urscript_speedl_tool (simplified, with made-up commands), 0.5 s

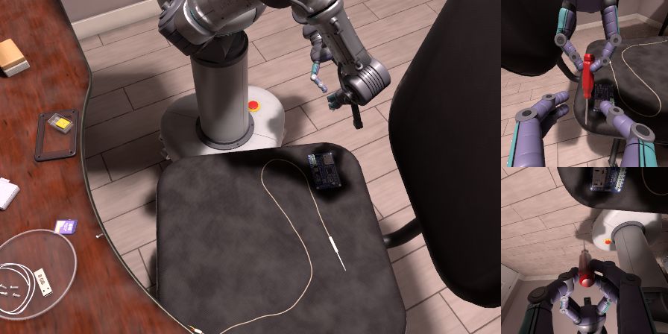R 189 681 593, -2 86 50, -96 12 -24, 6, tips 0 -8 95, 8 10 96, -8 8 96. L 179 690 646, 29 46 -84, -96 19 -22, 30, tips 0 21 96, 8 -20 96, -8 -20 97. Camera 1344, 0 85 53, 100 0 0

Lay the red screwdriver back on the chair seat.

right: speedl(in_tool([-0.014, -0.012, 0.006, 0.11, -0.02, -0.16]), a=5)
right: rq_move(255)
right: set_thumb([0.000, 0.000, 0.000])
right: set_index([0.000, 0.000, 0.000])
right: set_middle([0.000, 0.000, 0.000])
left: speedl(in_tool([0.005, -0.002, -0.008, 0.04, -0.02, 0.01]), a=5)
left: rq_move(164)
left: set_thumb([0.000, 0.000, 0.000])
left: set_index([0.000, 0.000, 0.000])
left: set_middle([0.000, 0.000, 0.000])
